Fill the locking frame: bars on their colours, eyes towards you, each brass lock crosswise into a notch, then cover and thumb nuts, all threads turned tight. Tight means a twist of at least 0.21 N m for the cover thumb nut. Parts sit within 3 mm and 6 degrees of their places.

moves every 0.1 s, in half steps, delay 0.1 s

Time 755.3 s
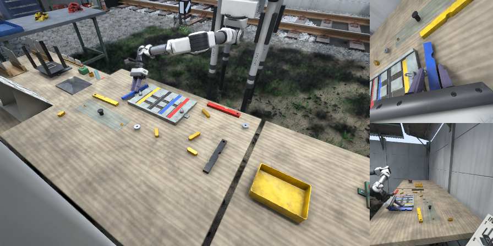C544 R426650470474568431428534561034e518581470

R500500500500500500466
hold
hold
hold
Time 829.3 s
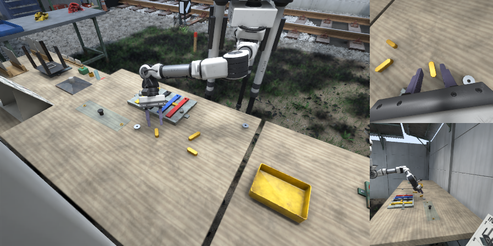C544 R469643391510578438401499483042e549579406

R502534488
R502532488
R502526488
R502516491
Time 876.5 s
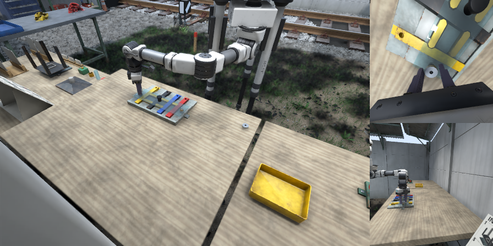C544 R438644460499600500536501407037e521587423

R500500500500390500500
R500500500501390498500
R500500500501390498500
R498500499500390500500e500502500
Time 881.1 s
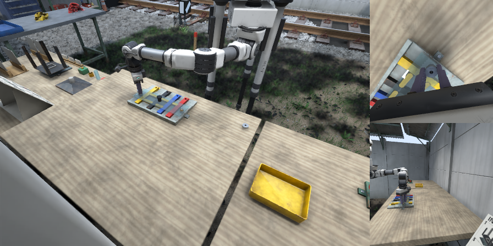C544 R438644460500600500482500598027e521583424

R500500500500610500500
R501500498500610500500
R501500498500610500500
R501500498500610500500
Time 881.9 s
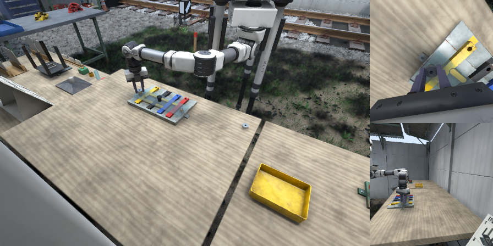C544 R438645461500600500598500518027e521586424

R501500498500610500500
R501500498500610500500
R500500500500610500500
R500500500500610500500
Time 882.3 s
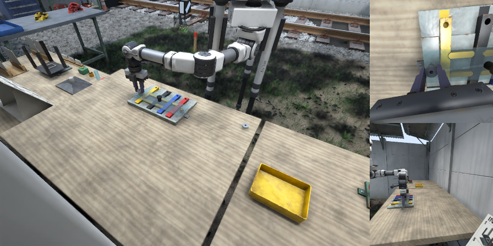C544 R438645461500600500582500443027e521587424

R500500500500610500500
R500500500500608500500
R500500500500608500500
R500500500500602500500
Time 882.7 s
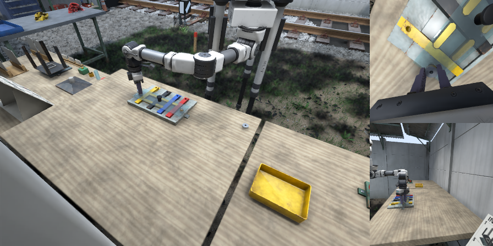C544 R438645460500600500519500402027e521587423

R500500500500566500500
R500500500500526500500
hold
hold
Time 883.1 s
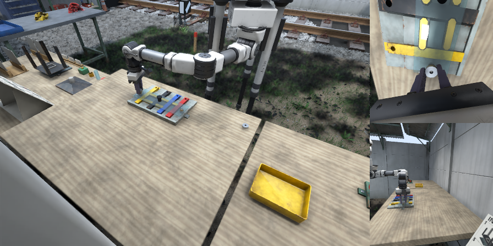C544 R438645460500600500480500402027e521588423

R500500500500500500510
R500500500500498500500
hold
hold
hold
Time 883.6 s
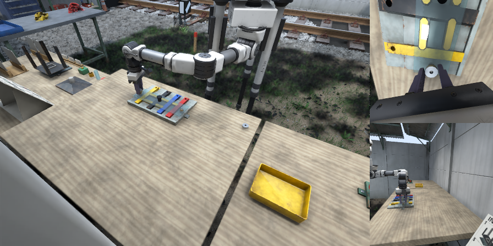C544 R438645460500600500480500402037e521588423

R500500500500492500500
R500500500502458501500
R500500500502420501500
R500500500500398500500e500502500
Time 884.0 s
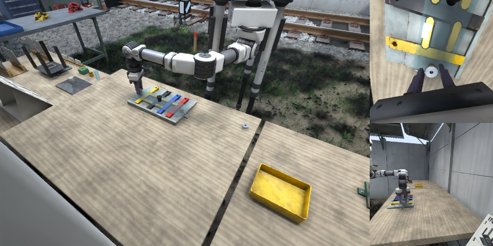C544 R438645460499600501509501400037e521587423

R500500500500392500500
R500500500501390498500
R500500500501390498500
R500500500500390500500
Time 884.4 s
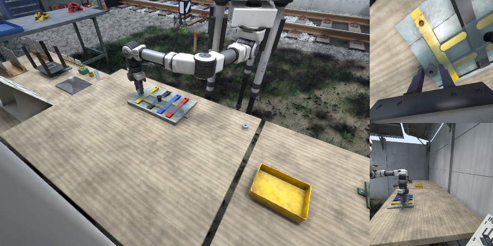C544 R438645460500600501577501436037e521587423

R500500500500390500500
R500500500500390500500
R500500500500390500500
R500500500500392500500
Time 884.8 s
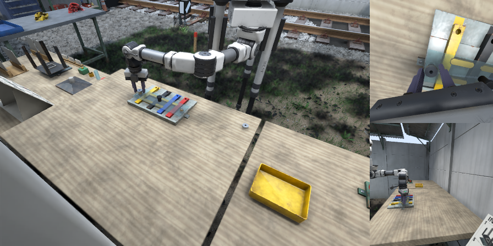C544 R438645460499600500600501509037e521586424

R500500500500392500500
R500500500500390500500
R500500500500390500500e500500500
R500500500502390501500
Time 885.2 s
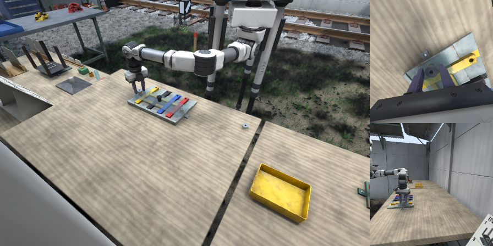C544 R438645460500600500564500577037e521585424

R500500500502390501500
R500500500500390500500
R500498500500392500500
R500498500500392500500
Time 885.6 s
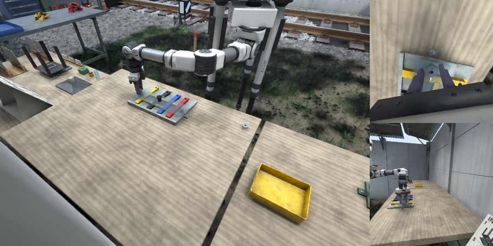C544 R438645461499600500491500600037e521583424

R500500500500390500500
R500502500500390500500
R500500500500390500500
R500500500501390498500
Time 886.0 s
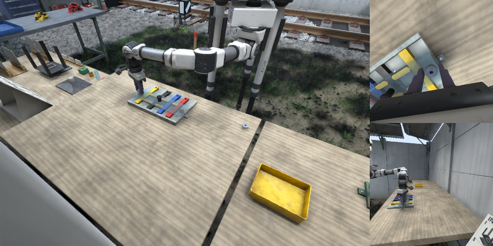C544 R438645460499600500423499564037e521581424

R500500500500390500500
R500500500500392500500
R500500500500392500500
R500500500500390500500e499496502
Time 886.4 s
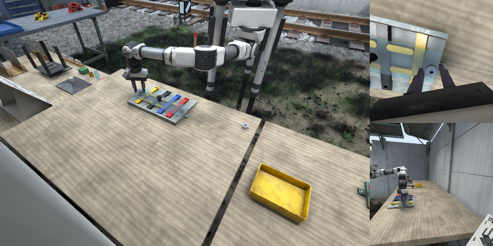C544 R438645461499600500400499492037e521579425

R500500500500398500500
R501500498500434500500
R501498498500474500500
R500500500
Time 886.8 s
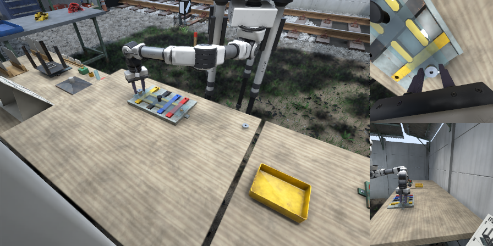C544 R438644460499600500416499445037e521578425

hold
hold
hold
R500500500500502500463
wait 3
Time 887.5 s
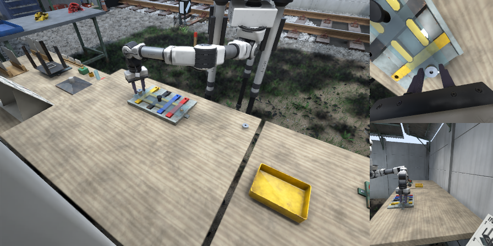C544 R438645460499600500416500446037e521578425

R500500500500502500500
R500500500500508500500
R500500500500542500500
R500500500500580500500
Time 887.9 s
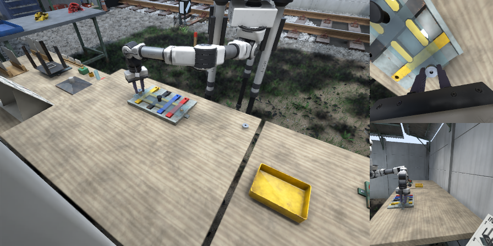C544 R438645460499600500413500451027e521579425

R500500500500602500500
R500500500500608500500
R500500500500610500500
R500500500500610500500
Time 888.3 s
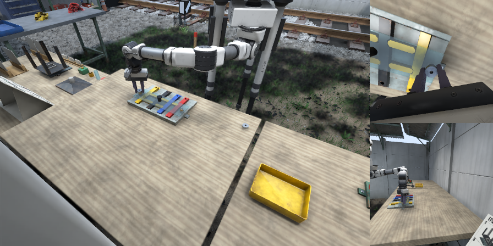C544 R438645460499600500402499521027e521581424

R500500500500610500500
R500500500500610500500
R500500500500610500500
R500500500500610500500
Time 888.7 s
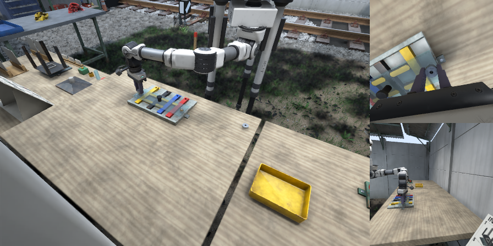C544 R438645460500600500446500584027e521583424

R500500500500610500500
R500500500500610500500
R501500498500608500500
R501500498500608500500
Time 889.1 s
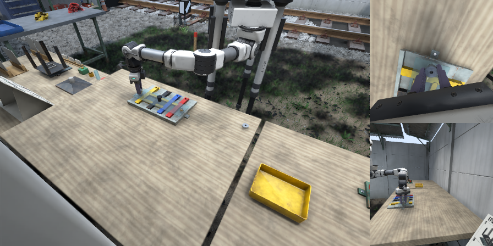C544 R438645460500600500521500598027e521584424

R501500498500610500500
R500500500500610500500
R500500500500610500500
R501500498500610500500
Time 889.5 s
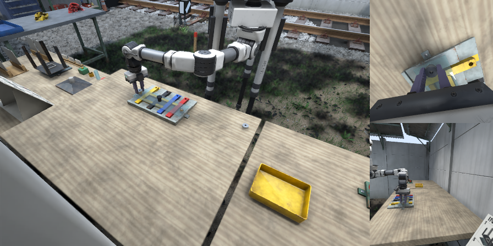C544 R438645461500600500584500555027e521585424

R501500498500610500500
R501500498500610500500
R500500500500610500500
R500500500500610500500
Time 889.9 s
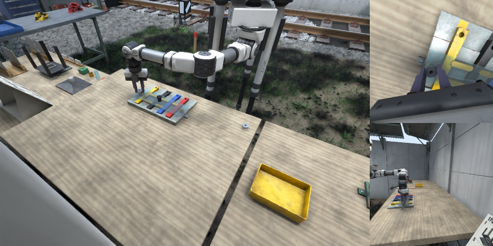C544 R438645461500600500598500479027e521586424

R500500500500608500500
R500500500500608500500
R500500500500610500500
R500500500500610500500
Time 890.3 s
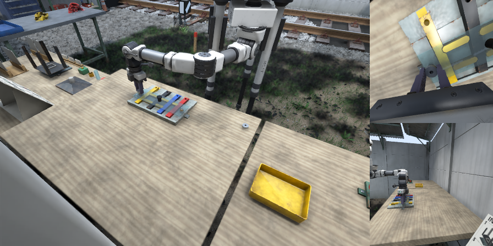C544 R438645461500600500555500416027e521587423

R500500500500610500500
R500500500500602500500
R500500500500566500500
R500500500500526500500
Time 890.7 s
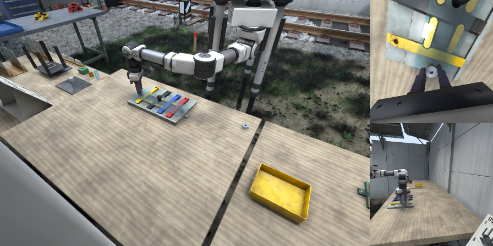C544 R438645460500600500484500401027e521588423

hold
hold
R500500500500500500510
R500500500500498500500
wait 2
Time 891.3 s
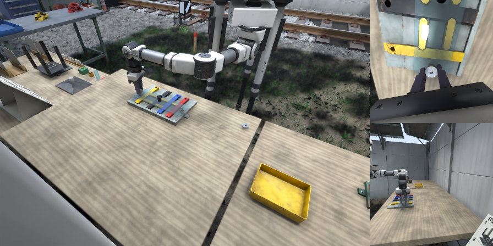C544 R438645460500600500480500402029e521588423

hold
R500500500500492500500
R500500500500456500500
R500500500500420500500
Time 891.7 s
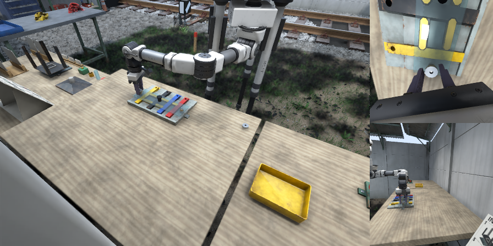C544 R438645460500600500485500401037e521587423

R500500500500398500500e500502500
R500500500500392500500
R500500500500390500500
R500498500502390501500
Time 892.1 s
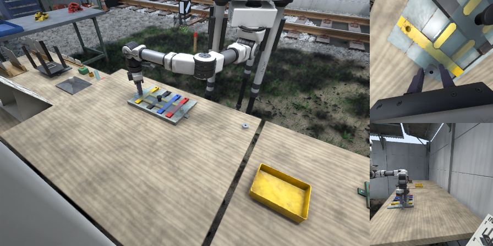C544 R438645460500600500554500416037e521587423

R500500500502390501500
R500500500500390500500
R500500500500392500500
R500500500500392500500
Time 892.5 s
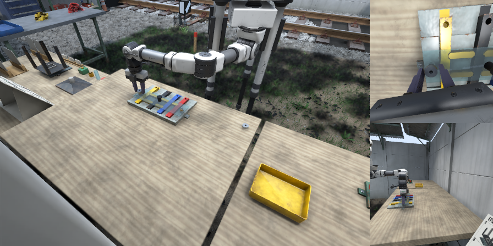C544 R438645460499600500598501480037e521586423

R500500500501390498500e500502500
R500500500501390498500
R500500500500390500500
R500500500499390502500
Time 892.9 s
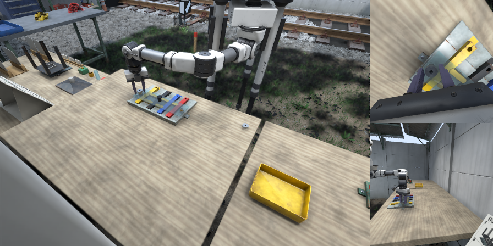C544 R438645460500600501584500555037e521585424

R500500500500392500500
R500500500500392500500
R500500500500390500500
R500500500500390500500
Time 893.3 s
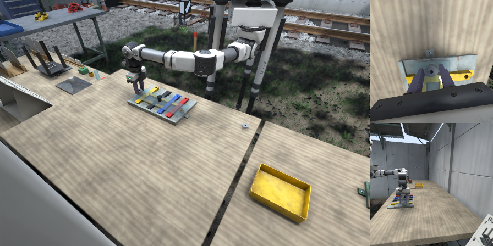C544 R438645460499600500521500598037e521584424

R500500500500390500500
R500500500500390500500
R500500500500390500500
R500500500500392500500
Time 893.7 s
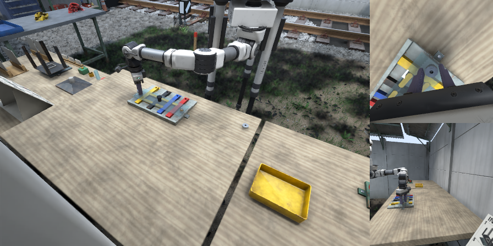C544 R438645460500600500445500584037e521582424

R500500500500392500500e500500500
R500500500500390500500
R500500500500390500500
R500498500500390500500
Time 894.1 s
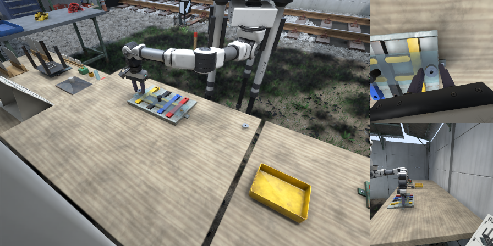C544 R438645460500600500402500521037e521581424

R500500500500390500500
R500502500500398500500
R500500500500434500500
hold
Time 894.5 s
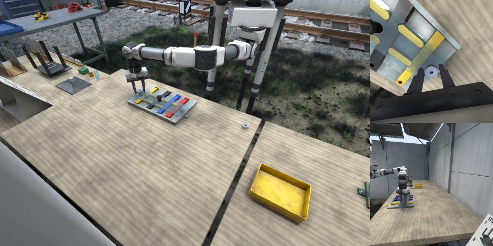C544 R438645461499600500414500450037e521579425

hold
hold
R500500500500502500463
hold
R500500500500502500500
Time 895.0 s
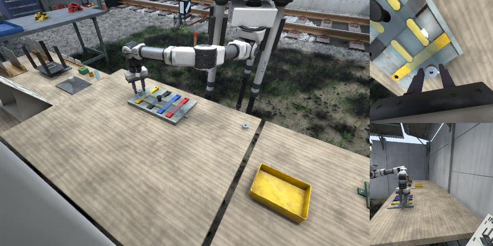C544 R438645460499600500416500446037e521579425

hold
hold
R500500500500508500500
R500500500500542500500
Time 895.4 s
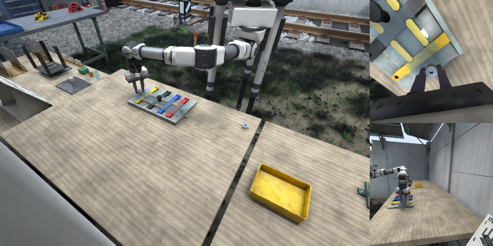C544 R438645460499600500415500447027e521579425

R500500500500580500500
R500500500500602500500
R500500500500608500500
R500500500500610500500
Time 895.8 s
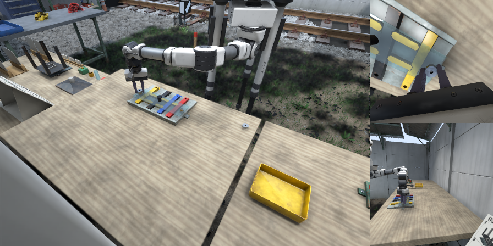C544 R438645460499600500400499501027e521581424

R500500500500610500500
R500500500500610500500
R500500500500610500500
R500500500500610500500
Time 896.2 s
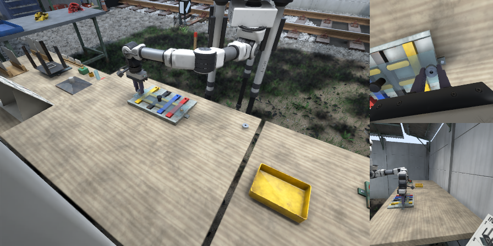C544 R438645460499600500430499572027e521583424

R500500500500610500500
R500500500500610500500
R500500500500610500500
R500500500500610500500
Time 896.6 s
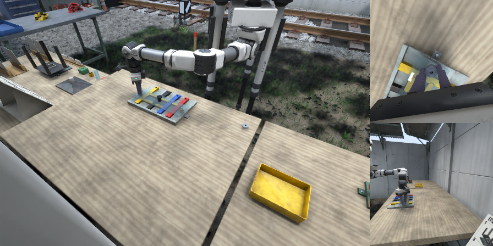C544 R438645460500600500502500600027e521584424

R500500500500610500500
R500500500500608500500
R500500500500608500500
R500500500500610500500
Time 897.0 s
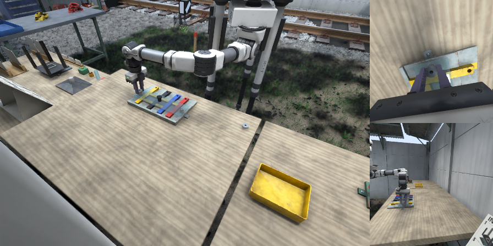C544 R438645461500600500571500570027e521585424

R500500500500610500500
R500500500500610500500
R500500500500610500500
R500500500500610500500
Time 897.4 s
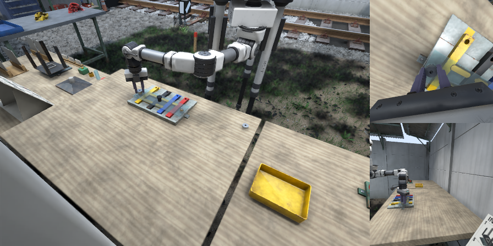C544 R438645461500600500600500499027e521586424

R500500500500610500500
R500500500500610500500
R500500500500610500500
R500500500500610500500
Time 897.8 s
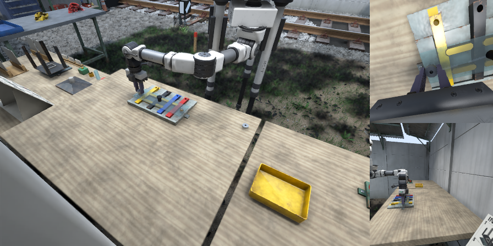C544 R438645460500600500570500428027e521587424

R500500500500610500500
R500500500500610500500
R500500500500602500500
R500500500500566500500
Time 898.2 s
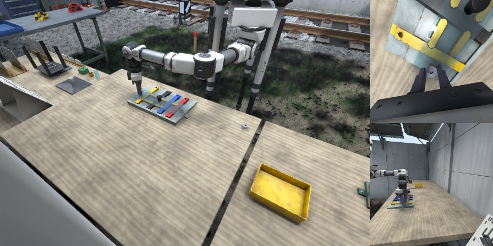C544 R438645460500600500498500400027e521588423

hold
hold
hold
R500500500500498500510
hold
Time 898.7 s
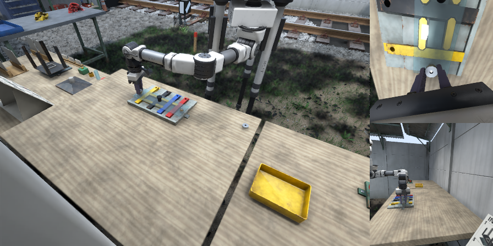C544 R438645460499600500479500402027e521588423

hold
hold
R500500500500498500500
R500500500500492500500
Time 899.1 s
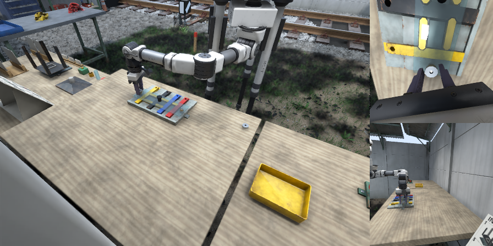C544 R438645460499600500480500402037e521588423

R500500500500458500500
R500500500500420500500e500502500
R500500500500398500500
R500500500502392501500
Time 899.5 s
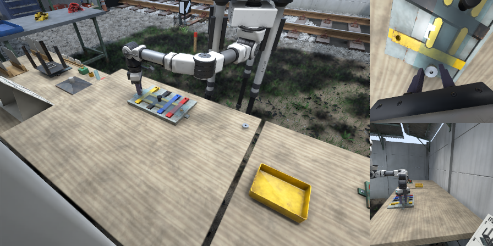C544 R438645460500600500527500404037e521588423

R500500500502390501500
R500500500500390500500
R500500500501390498500
R500500500501390498500
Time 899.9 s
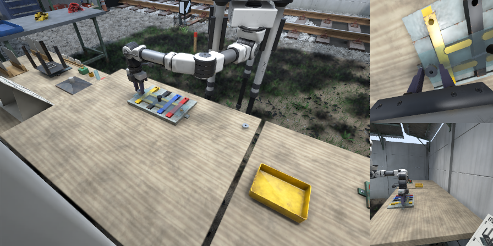C544 R438645461499600500587501452037e521587423

R501500498500390500500
R500500500500392500500e501504498
R500500500500392500500
R500500500500390500500
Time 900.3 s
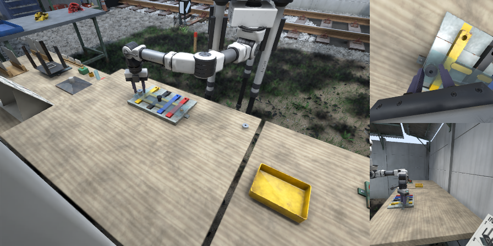C544 R438645460499600500596500527037e521587423

R500500500500390500500
R500500500500390500500
R500500500500390500500
R499500502500390500500
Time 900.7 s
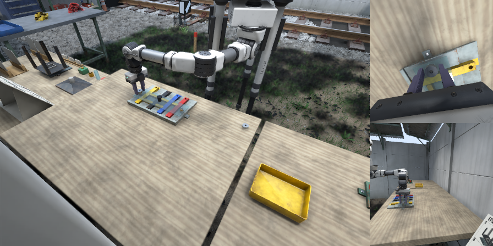C544 R438645460499600500548500588037e521585424

R500500500500392500500
R500500500500392500500
R500500500500390500500
R500500500500390500500
